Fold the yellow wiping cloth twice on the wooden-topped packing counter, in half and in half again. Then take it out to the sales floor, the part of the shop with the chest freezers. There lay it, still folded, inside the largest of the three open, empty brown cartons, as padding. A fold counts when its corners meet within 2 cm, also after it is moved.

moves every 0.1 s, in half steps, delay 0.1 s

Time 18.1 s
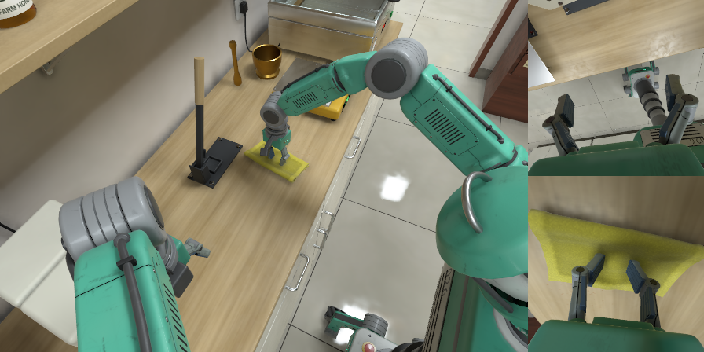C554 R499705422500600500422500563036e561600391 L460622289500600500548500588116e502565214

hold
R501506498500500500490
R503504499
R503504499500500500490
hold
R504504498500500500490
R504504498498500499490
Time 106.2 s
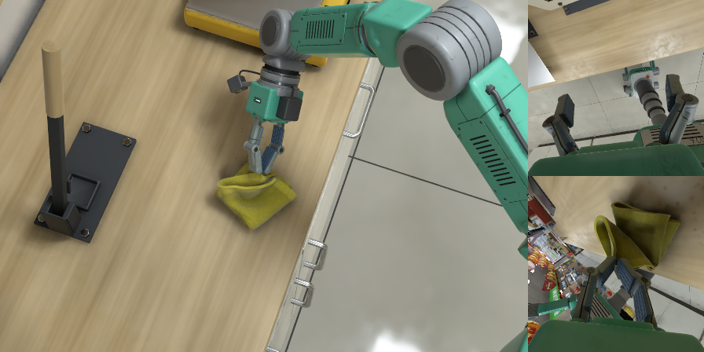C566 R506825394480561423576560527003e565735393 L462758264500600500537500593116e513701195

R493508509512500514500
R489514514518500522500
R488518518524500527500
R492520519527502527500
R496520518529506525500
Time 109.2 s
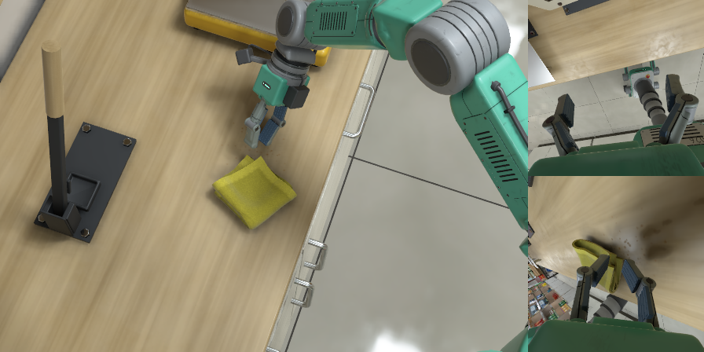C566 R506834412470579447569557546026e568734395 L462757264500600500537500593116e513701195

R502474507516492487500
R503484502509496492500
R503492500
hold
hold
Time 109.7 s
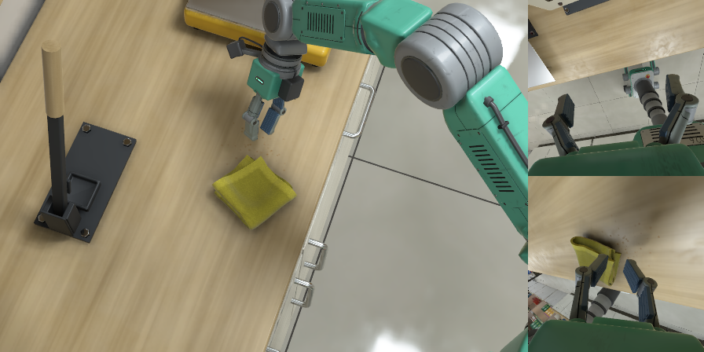C566 R506830413478586455571546554026e563730388 L462758264500600500537500593116e513701195

hold
hold
R505502491496498505500
R507506485493498512496
R509510479488498518500
R508510473485496522495
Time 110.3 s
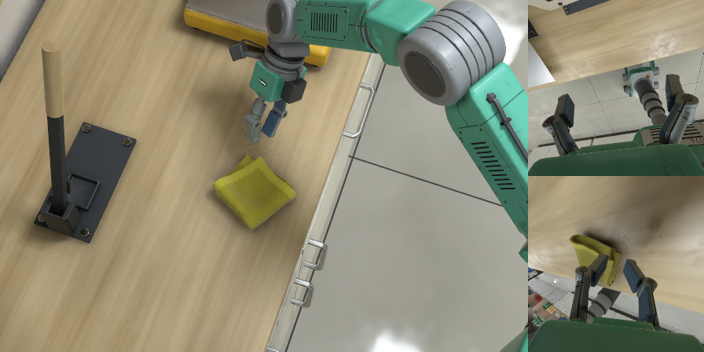C566 R507831412476584452568550553026e565730390 L462758264500600500537500593116e513701195

R507514475488496516500
R502514478491498511500
R497514482
R497512485
R496508486
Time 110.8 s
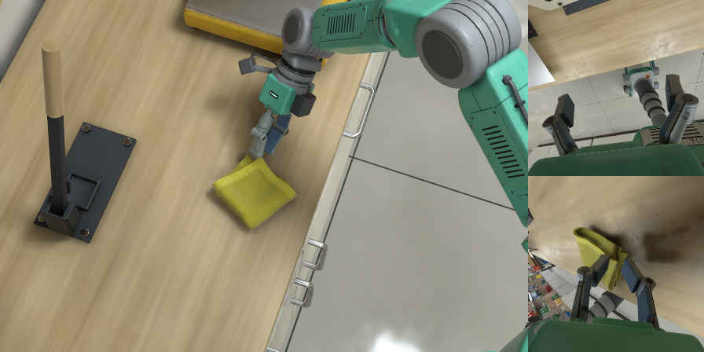C566 R508835407467576444560563549021e571734397 L462758264500600500537500593116e513701195

R496506489
Re487508497
hold
hold
hold
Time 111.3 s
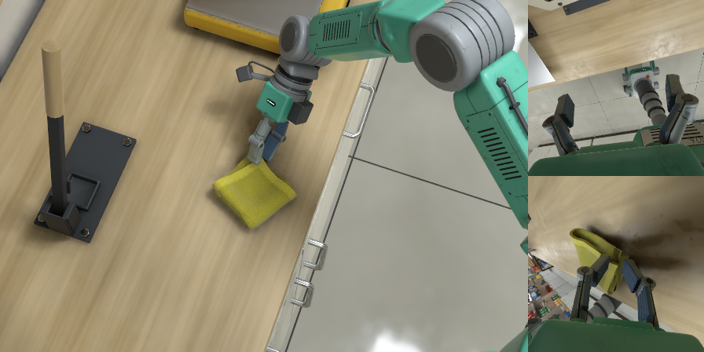C566 R507838405467576444560563549021e569734396 L462757264500600500537500593116e513701195

R501494496499500502490
R501492496499500502479
R498492496
R498492496
R498492496
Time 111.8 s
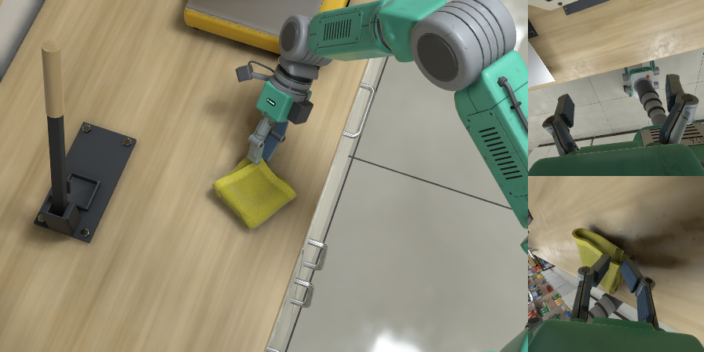C566 R507837405466575443560564549010e570734396 L462758264500600500537500593116e513701195

hold
R501496496
R501496496
hold
hold
R501496498
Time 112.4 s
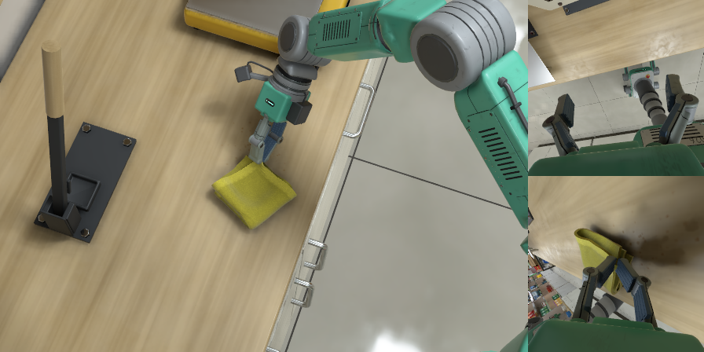C566 R506836404466575443560564549003e570734396 L462758264500600500537500593116e513701195

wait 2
R500490497497498498500
R498484499494498495500
R496480499488496493500
R492480501485494490500
R488486503486490492500
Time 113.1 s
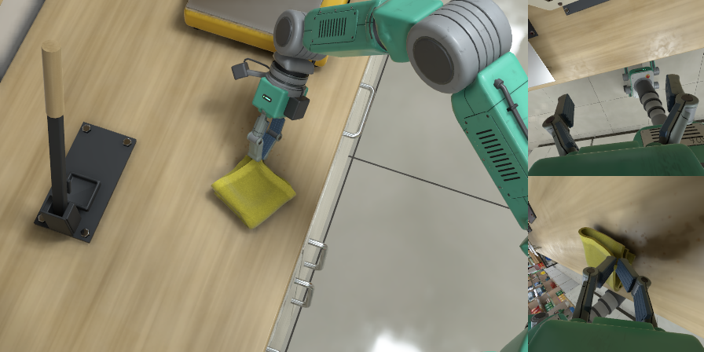C566 R506834405470573439561564547003e568735396 L462758264500600500537500593116e513701195

R486494502487488494500
R488502503493490499500
R488506503499492504500
R493504502502496507500
R497504500504498508500
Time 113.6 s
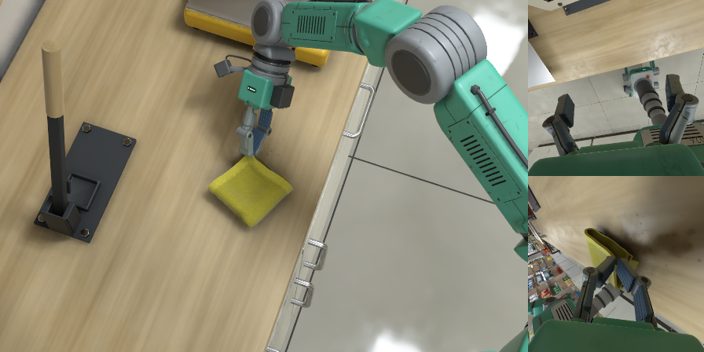C566 R502834406478569431559566547003e563744397 L462758264500600500537500593116e513701195

hold
hold
hold
R500496497
R498494496501500498510
R499494494501500498504
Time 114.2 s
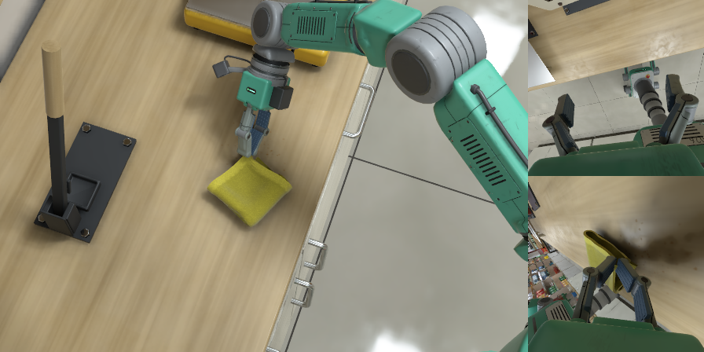C566 R501835406477569431556567548003e563744397 L462758264500600500537500593116e513701195

R499494494502500501509
hold
R501494498500500500500
R508492503
R511492509
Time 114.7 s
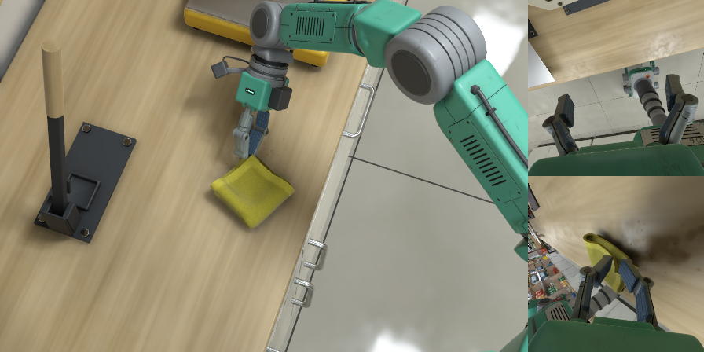C566 R501835406477569432557567549013e563744397 L462758264500600500537500593116e513701195

R516492512503500500500
R516490515507502498509
R513484516517508495500
R512480517525512491504
R509478515526510490500
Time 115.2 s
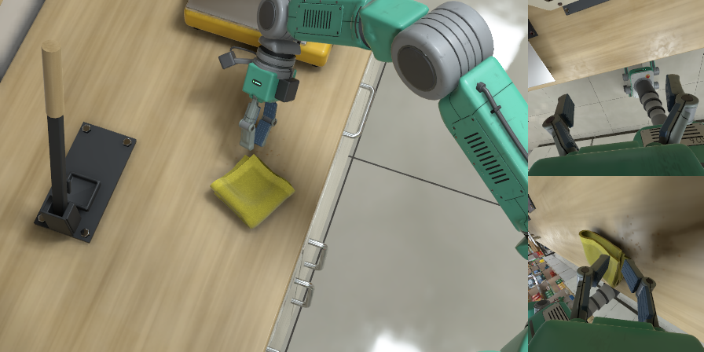C566 R504833410477574437559563551022e565740397 L462758264500600500537500593116e513701195

R507484511519508492500
R505490504511504496500
hold
R501496498
hold
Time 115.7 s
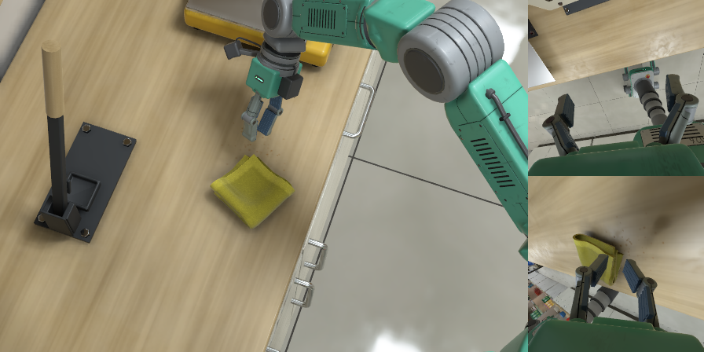C566 R505830413477583449565552555026e565732391 L462758264500600500537500593116e513701195

R500496497500498500500
R499498494502490501500
R498498493503478502500
R495498491503466505500e477524497
R493498489502458507500e472530496
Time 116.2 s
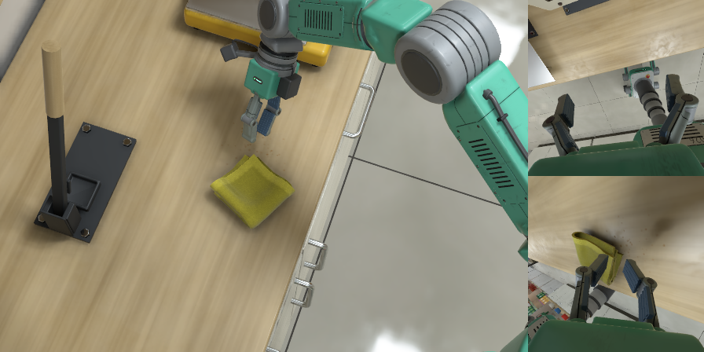C566 R505830413480583448560552561026e564734391 L462758264500600500537500593116e513701195

R493500489502454507500
R493500489505454507500
R493498489505454507500
R494498488504454508500
R495498491502454507500
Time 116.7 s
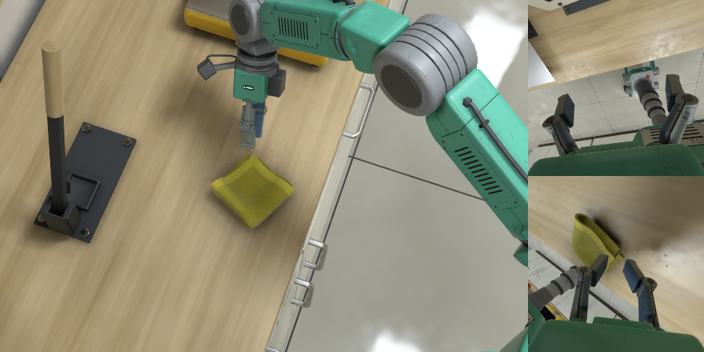C566 R503831410498584446527552581026e558740390 L462758264500600500537500593116e513701195

R493500489503454505500
R493500489505454507500
R493500489505454507500
R495498491504454508500
R493498489502454507503
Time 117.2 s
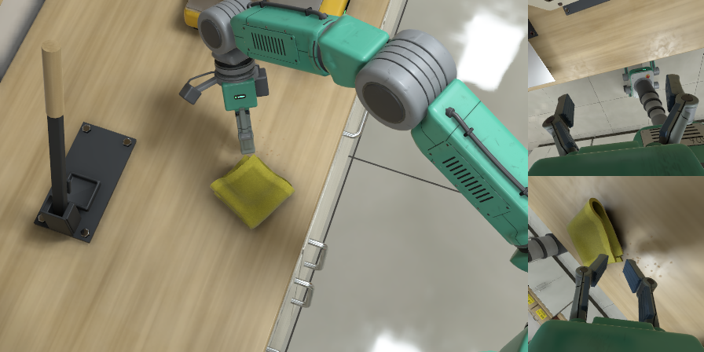C566 R501832409515586452487550586026e552745387 L462758264500600500537500593116e513701195

R493498489505454507500
R493500489505454507500
R493500489504454508500
R493498492503456505500
R495498493503464505500
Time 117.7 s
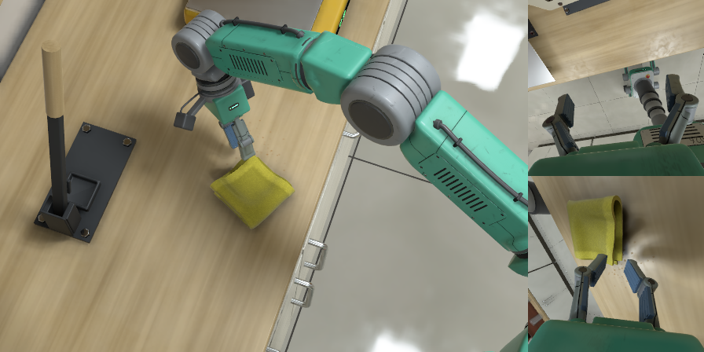C566 R498833406527589464449545573029e548747383 L462758264500600500537500593116e513701195

R496498492502474504500
R499496494502486504500
R501496498502494501500
hold
R502498497
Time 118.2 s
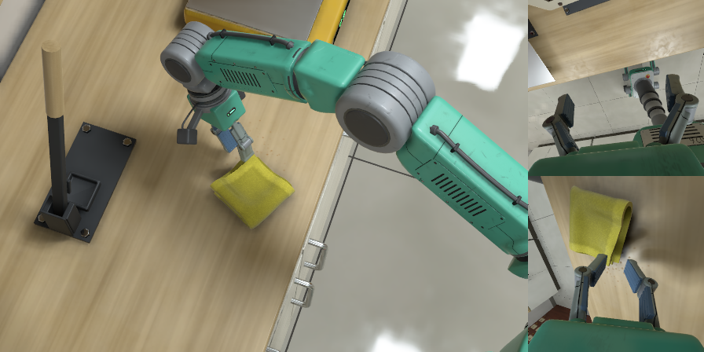C566 R497833406531591472433542561029e546746381 L462758264500600500537500593116e513701195

hold
R504498495
R505504494
R508510493
R510514490
